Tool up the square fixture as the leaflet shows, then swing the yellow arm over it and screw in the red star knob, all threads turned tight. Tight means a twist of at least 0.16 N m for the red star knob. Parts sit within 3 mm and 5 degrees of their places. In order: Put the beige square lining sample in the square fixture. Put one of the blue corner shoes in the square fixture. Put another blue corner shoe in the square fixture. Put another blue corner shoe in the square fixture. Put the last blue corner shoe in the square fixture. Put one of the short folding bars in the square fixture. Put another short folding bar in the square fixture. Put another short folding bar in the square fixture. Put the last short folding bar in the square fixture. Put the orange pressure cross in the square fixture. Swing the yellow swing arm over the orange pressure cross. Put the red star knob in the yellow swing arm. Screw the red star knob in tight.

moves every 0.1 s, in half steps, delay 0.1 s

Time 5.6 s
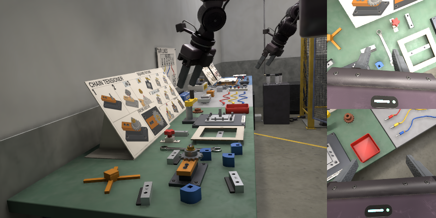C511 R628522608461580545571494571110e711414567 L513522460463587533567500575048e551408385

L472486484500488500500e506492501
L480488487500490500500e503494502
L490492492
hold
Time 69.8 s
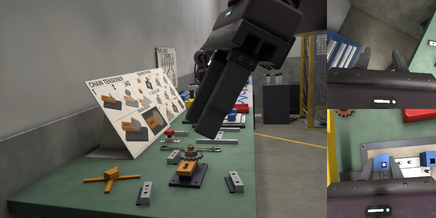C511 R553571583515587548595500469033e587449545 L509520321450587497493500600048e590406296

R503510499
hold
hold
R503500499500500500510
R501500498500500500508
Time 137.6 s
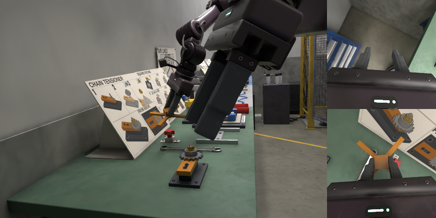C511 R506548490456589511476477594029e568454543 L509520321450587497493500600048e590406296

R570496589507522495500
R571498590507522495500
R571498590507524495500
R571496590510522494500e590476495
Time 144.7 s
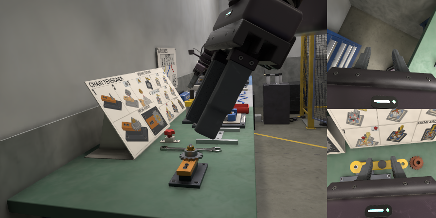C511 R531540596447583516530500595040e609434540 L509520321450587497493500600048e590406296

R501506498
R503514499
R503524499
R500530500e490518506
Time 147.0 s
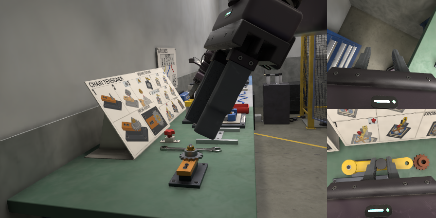C511 R531551596447583518532500595022e605440542 L509520321450587497493500600048e590406296

R516498493500520500500
R521498491500530500500
R528498486500538500500
R533498482500546500500e532496488
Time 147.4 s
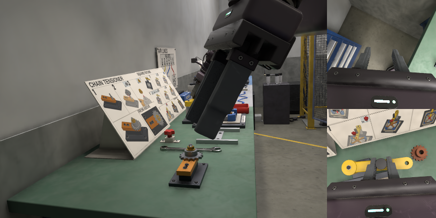C511 R535551595452583529552500585022e609438541 L509520321450587497493500600048e590406296

R533498477500548500500e532500488
R531498474500548500500e526502489
R528498470500550500500
R525498468500550500500
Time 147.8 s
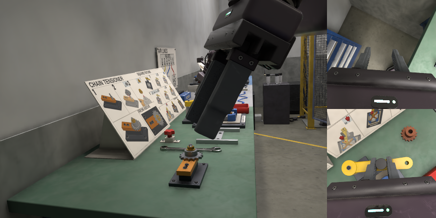C511 R543551589470583547584500554022e615439539 L509520321450587497493500600048e590406296

R521498466500550500500
R518498464498548499500
R514498462498548499500e484528512
R511500460498550499500e472532514
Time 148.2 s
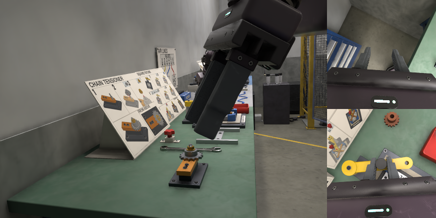C511 R546550583487583555597500522022e614442540 L509520321450587497493500600048e590406296

R507500458500550500500e455532519
R503500461500548500500e444530519
R499500465500542500500e439526519
R496500470500536500500
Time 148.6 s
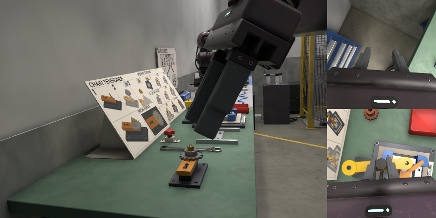C511 R548550575508583556599500485022e603449543 L509520321450587497493500600048e590406296

R496498475500530500500
R495498481500524500500
R496498486500516500500
R496498491497508501500
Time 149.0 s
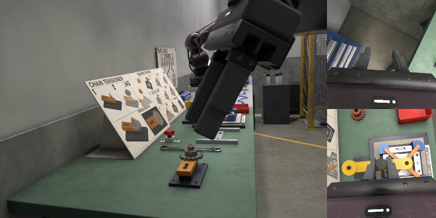C511 R547550571519582554594500467022e594450545 L509520321450587497493500600048e590406296

R496498491497504501500
hold
hold
R498498492500500500514
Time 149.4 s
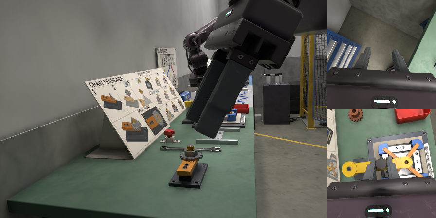C511 R547550571520583553594500465022e593450545 L509520321450587497493500600048e590406296

hold
hold
R497498494
R501498498
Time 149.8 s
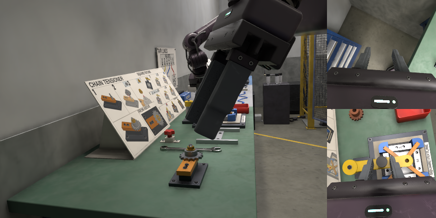C511 R546550570519583553594500466036e592450545 L508520320451587497493500600048e590406296

R504490500
R504478500e506492501
R503456499e510482499 Le498500499
R498440495497498501500e514478499
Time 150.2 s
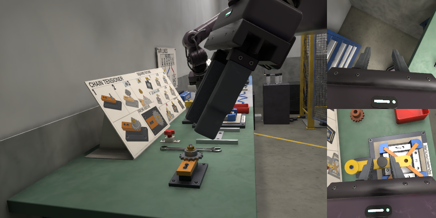C511 R546543570519583553594500466036e594448545 L509520321450587497493500600048e589406296

R483436472494486503500e521476496
R465442448487472507503e521472496
R449470431483460509500e517466494
R441500421482454515505
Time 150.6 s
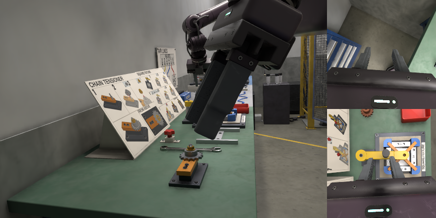C511 R539534560505588548599503484036e599442544 L509520321450587497493500600048e590406296

R439518416484450516500
R436522417486450517500
R436524417491450516500
R439522416494452510504
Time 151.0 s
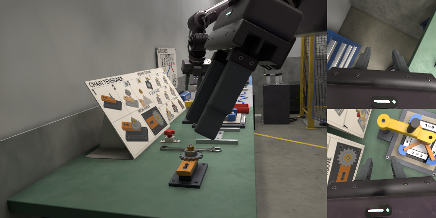C511 R523539540476591535595515526045e601440543 L509520321450587497493500600048e590406297

R445524414493454496500
R449524415489456483500
R449524415485456473500
R452524414482456470504
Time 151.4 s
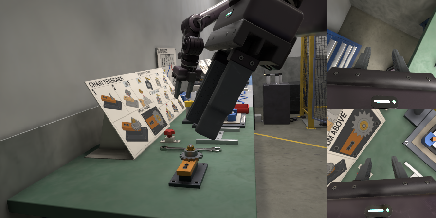C511 R513544523479596520585507553045e584447546 L509520321450587497493500600048e590406297

R453524415481456469500
R456526418480456470500e392534481
R465538430485464478500
R474548449491474488500
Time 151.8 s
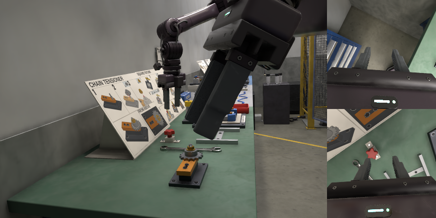C511 R502551505497600503565500576049e562455542 L508520321450587497493500600048e590406296

R489552471495484493500
R495544488497492496500
R500532496
R501520498499500502500
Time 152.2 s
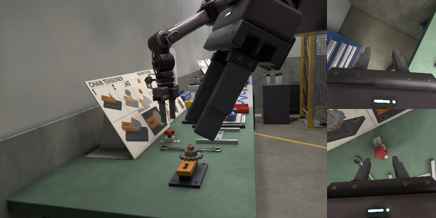C511 R500561501501600500558499581049e555459538 L509520321450587497493500600048e590406296

R502508501
hold
hold
R502504501
R502514501
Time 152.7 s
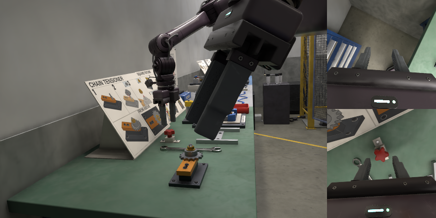C511 R500562501500600500558500581049e555460538 L509520321450587497493500600048e590406296

R503524499
R503532499500498500500
R502532501
R502528501
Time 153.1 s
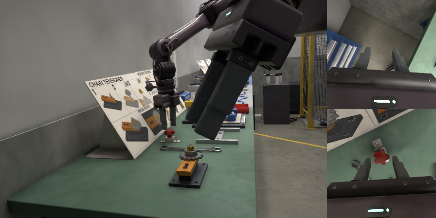C511 R500569501500600500558500582049e553462537 L509520321450587497493500600048e590406296

R502520501
R503512499
hold
R502500501
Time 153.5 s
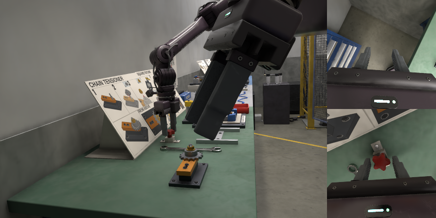C511 R500573501500600500558500582049e552464536 L509520321450587497493500600048e590406296

R502498501499500502475
hold
hold
hold
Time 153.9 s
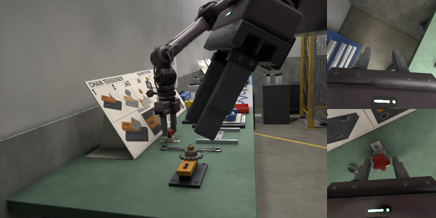C511 R500573501500600500558500582038e553463537 L509520321450587497493500600048e590406296

hold
hold
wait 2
R503490499
R503476499
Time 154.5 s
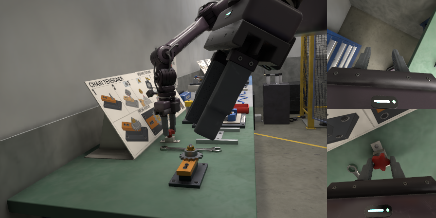C511 R500571501500600500558501582037e553463537 L508520321450587497493500600048e590406296

R503454502
R508434507500496500500
R525426525502482501500
R545428543504468505500
